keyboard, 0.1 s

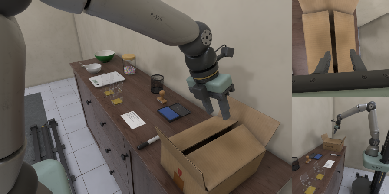R 200 305 410, 41 91 -4, 50 -26 -82, 45. Camera 1363, -1 52 85, 100 1 0

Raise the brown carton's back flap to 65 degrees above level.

> d3 f13 s2
